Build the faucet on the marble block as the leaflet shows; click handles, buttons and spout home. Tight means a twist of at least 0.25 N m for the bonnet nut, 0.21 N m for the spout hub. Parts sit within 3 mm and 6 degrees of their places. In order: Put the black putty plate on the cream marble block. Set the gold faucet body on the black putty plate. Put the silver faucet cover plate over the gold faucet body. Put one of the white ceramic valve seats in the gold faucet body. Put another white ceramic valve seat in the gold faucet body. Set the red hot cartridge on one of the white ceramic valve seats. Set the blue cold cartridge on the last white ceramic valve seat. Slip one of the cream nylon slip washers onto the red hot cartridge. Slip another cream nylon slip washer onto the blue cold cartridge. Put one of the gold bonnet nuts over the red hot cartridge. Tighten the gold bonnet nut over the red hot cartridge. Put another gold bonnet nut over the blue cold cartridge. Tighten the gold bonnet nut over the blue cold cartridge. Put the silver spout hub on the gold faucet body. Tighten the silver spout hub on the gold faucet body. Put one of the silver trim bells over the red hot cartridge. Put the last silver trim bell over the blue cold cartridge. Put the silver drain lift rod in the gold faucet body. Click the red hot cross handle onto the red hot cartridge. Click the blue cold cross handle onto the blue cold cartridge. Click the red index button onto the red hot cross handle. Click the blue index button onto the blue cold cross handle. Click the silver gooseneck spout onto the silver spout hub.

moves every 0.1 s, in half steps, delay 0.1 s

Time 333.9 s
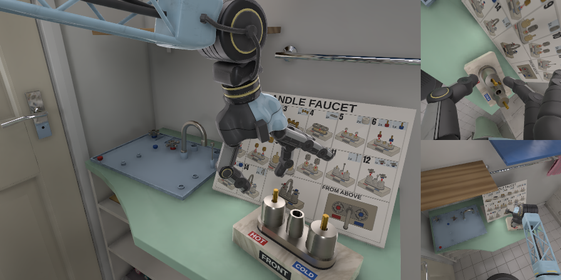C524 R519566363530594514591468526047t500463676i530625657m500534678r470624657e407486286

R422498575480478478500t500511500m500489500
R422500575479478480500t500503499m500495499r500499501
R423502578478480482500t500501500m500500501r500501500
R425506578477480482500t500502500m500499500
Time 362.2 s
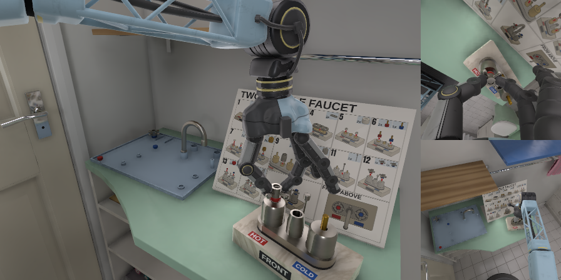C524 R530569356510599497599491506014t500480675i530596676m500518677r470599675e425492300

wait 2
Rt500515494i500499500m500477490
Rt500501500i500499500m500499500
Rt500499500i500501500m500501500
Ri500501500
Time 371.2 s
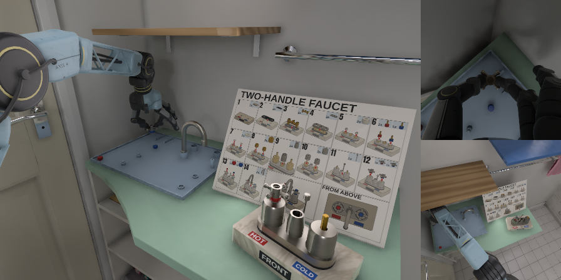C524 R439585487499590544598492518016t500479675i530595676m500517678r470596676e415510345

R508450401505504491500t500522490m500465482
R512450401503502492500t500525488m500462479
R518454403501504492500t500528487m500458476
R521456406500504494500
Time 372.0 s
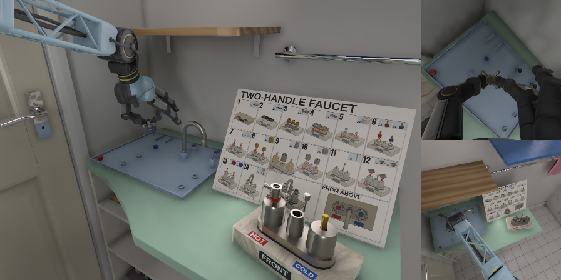C524 R449567446510587548598482512015t500479675i530595676m500517677r470595676e406490305

R553474410498504499500
R559478412
R563480413497504501500
R566482415499506502500
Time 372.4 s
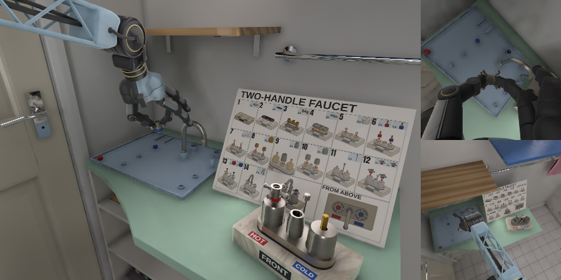C524 R460562429511587548598482510015t500479675i530595676m500517677r470595676e404487295

R568486415499504502500
R572488417497504503500
R573492419497504503500
R573492419499504504500
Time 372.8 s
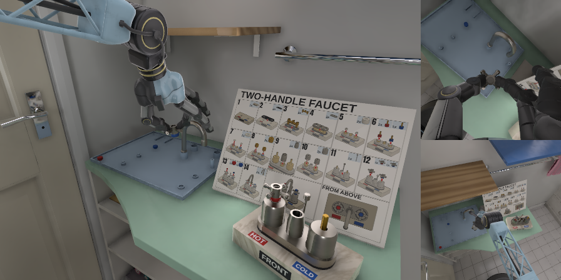C524 R477559409511588547599484507015t500479675i530595676m500517677r470595676e402485284

R573492419499504504500
R575494420497506503500
R575498420497506503500
R575496422499504504500
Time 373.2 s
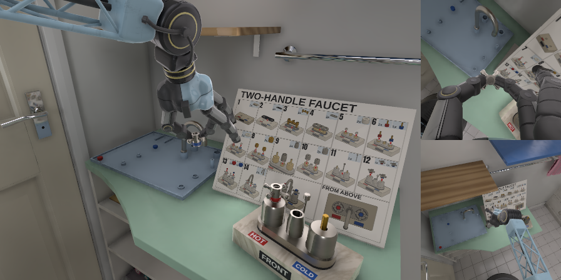C524 R493558391510588546599487503015t500479675i530595676m500517677r470595676e403485281

R577496422499504504500
R577498422497504503500
R577500420497504503500
R577500422497506503500
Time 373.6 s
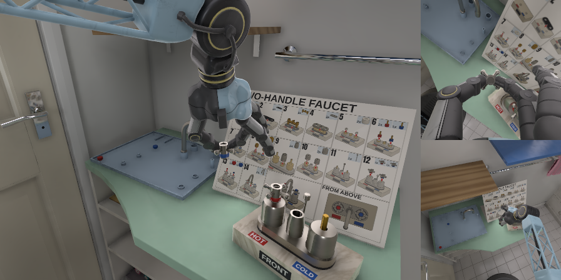C524 R510558374509589545599490501015t500479675i530595676m500517677r470595676e407486282

R577502422499506504500
R575502422499504504500
R577502420497504503500
R577502422497506503500
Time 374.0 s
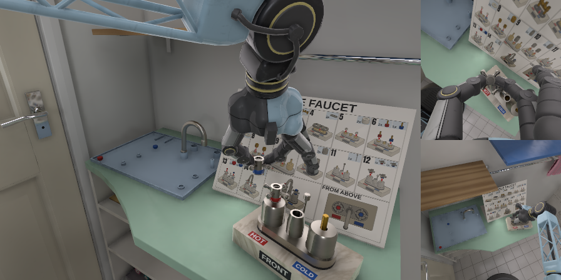C524 R526558357507590543600493497015t500479675i530595676m500517677r470595676e414487285

R573504425497506503500
R572504429499504504500
R563506439499504504500
R551510448
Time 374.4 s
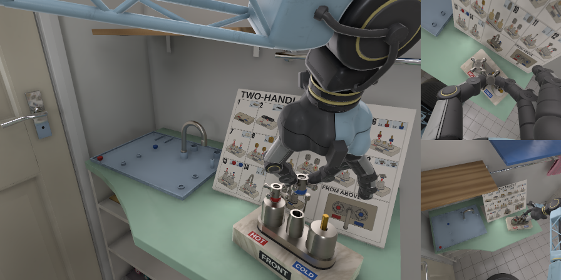C524 R542559341506591542600496494015t500479675i530595676m500517677r470595676e425490288

R534512463498502499500
R523514476498502499500
R510510489
R503504497
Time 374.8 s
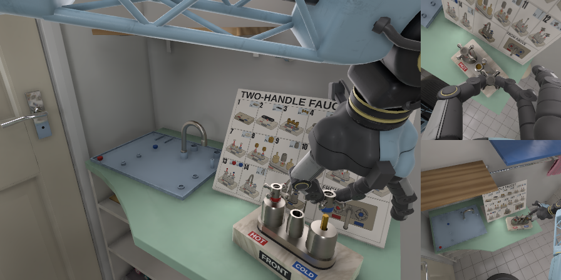C524 R547562336506591541600496493015t500479675i530595676m500517677r470595676e429491289

hold
hold
hold
R498500499502502501500
R499502496504504499500
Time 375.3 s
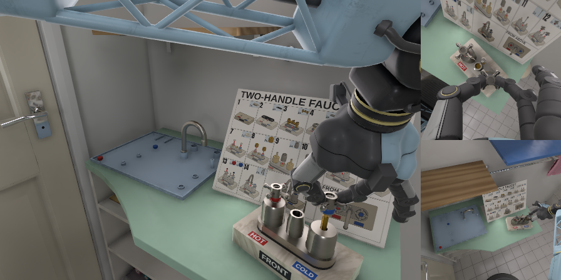C524 R547562336507591541600496493015t500479675i530595676m500517677r470595676e429491289

R499506496504504499500
R499508497504504499500
R500512500
R501512498500500500500
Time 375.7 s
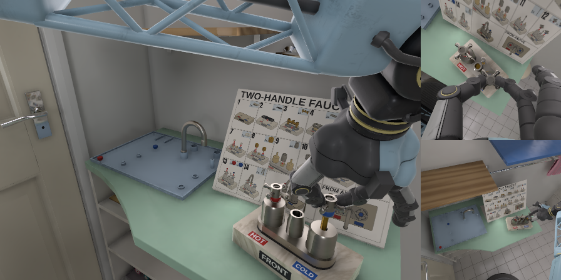C524 R547563335508589544599496490015t500479675i530595676m500517677r470595676e428491288

R500512500
R500510500
R500510500
R500510500
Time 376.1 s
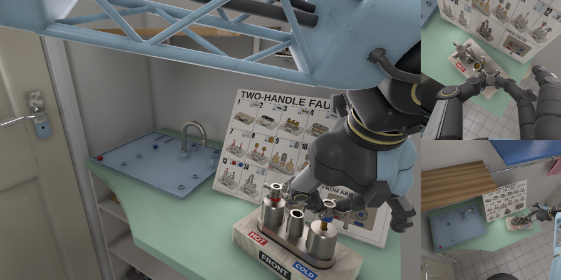C524 R547566335508590544599496490015t500479675i530595676m500517677r470595676e429491288

R500510500
R500510500
R500512500
R498512499
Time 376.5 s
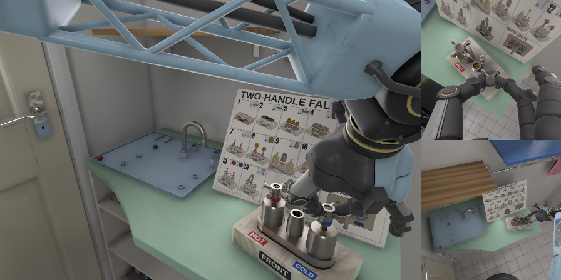C524 R547568335508590544599496490015t500479675i530595676m500517677r470595676e429491288

R498510499
R500506500
hold
R500500500
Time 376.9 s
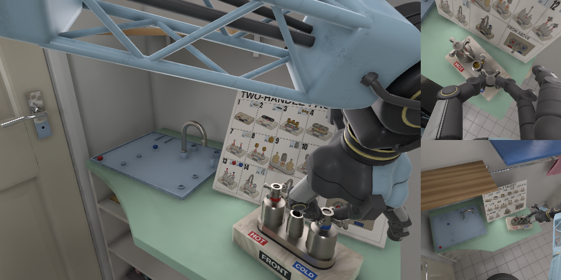C524 R547570335508590544599496490014t500479675i530595676m500517677r470595676e429491288

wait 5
R500504500
R500510500
R500514500
R500518500
R502522501
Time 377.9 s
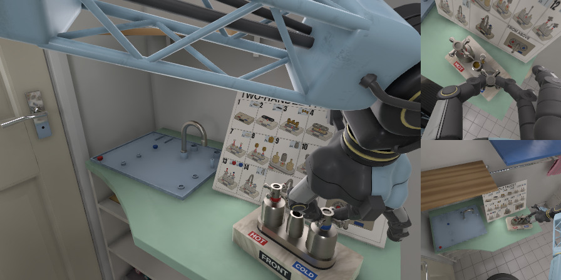C524 R547570335508589544599496490014t500480674i530595676m500517677r470595676e429491288

R502524501
hold
hold
R501512498
R501504498
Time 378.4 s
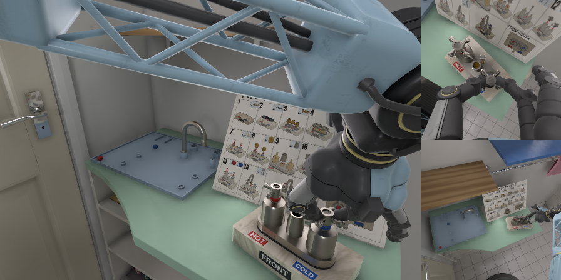C524 R547570335508589544599496490014t500480674i530595676m500517677r470595676e429491288

R502500501
R502496501
R500496500
R501496498
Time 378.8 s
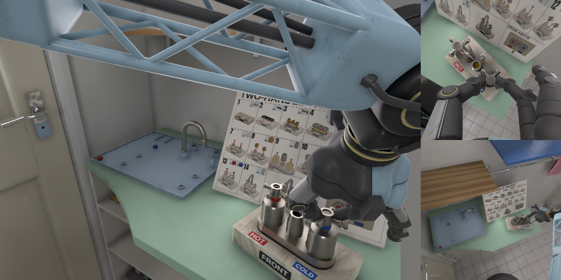C524 R547570335508590544599496490014t500479675i530595676m500517677r470595676e429491288

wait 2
Rt500514495m500477490
Rt500500499m500499500
R500498500t500499500m500501500
hold
Rt500500499m500500499
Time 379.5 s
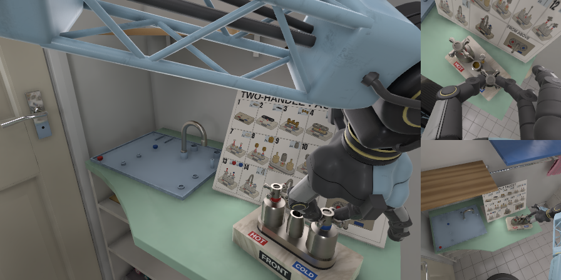C524 R547570335508590544599496490020t500477675i530595676m500520678r470595676e429491288

Rm500500499
Rt500496500i500502499m500504500r500502499
Rt500492501i500515492m500509500r500515492
Rt500491501i500517491r500520489
Rt500495501i500516490m500504500r500520488
R500492500t500499500i500515489r500515489
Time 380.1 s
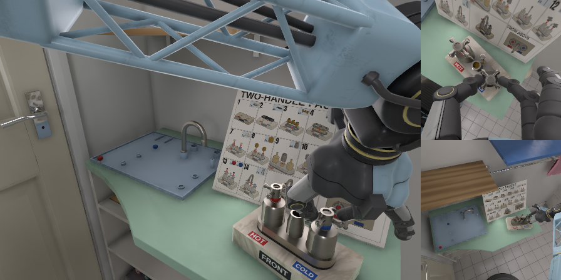C524 R547570335508590544599496490034t500470675i530609669m500527678r470611668e429491288

R500480500t500502500i500513490r500510492
R497474501
R492476506t500501500i500505496r500505496
R484480516496500499500t500496500m500505500r500503497
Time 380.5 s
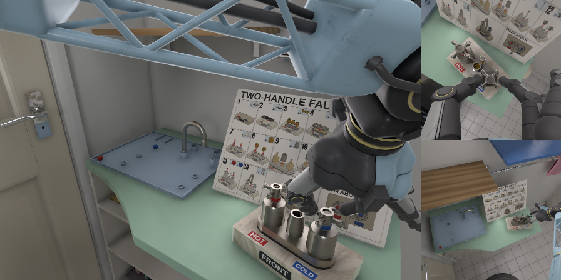C524 R547565335508590544599496490034t500470676i530623658m500527678r470622659e428490288

R477482526494500498500t500492500m500508500
R465486537494500498500t500489500m500511500r500503497
R456490542492502499500t500488500m500511500
R447494550490502499500t500488500m500511500
